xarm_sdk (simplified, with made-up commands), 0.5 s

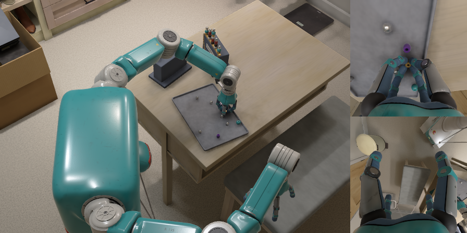R 528 -178 302, 0 0 -100, 0 100 0, 126, tips 0 -73 123, 72 0 123, 0 72 123, -72 0 123. L 507 398 19, 0 -1 -100, 40 92 -1, 10, tips 0 10 124, 12 0 125, 0 -14 124, -12 0 125. Base. Camera 173 -791 1514, 6 61 -79, 100 -8 1
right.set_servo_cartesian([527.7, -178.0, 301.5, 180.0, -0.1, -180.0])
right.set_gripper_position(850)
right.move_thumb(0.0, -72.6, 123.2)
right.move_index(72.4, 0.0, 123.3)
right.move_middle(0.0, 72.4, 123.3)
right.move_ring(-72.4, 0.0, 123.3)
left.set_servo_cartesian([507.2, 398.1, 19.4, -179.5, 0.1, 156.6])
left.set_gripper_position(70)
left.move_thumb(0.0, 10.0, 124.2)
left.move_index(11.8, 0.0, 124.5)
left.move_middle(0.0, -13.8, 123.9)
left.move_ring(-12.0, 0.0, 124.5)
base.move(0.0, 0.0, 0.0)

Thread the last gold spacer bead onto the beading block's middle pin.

right.set_servo_cartesian([528.0, -177.9, 301.3, 180.0, -0.1, -180.0])
right.move_thumb(0.0, -72.5, 123.2)
right.move_middle(0.0, 72.3, 123.3)
right.move_ring(-72.3, 0.0, 123.3)
left.set_servo_cartesian([507.3, 398.0, 18.8, -179.5, 0.1, 156.6])
left.set_gripper_position(0)
left.move_thumb(0.0, 4.0, 120.2)
left.move_index(1.8, 0.0, 118.5)
left.move_middle(0.0, -3.8, 118.9)
left.move_ring(-2.0, 0.0, 118.5)
base.move(0.2, 0.0, 0.0)
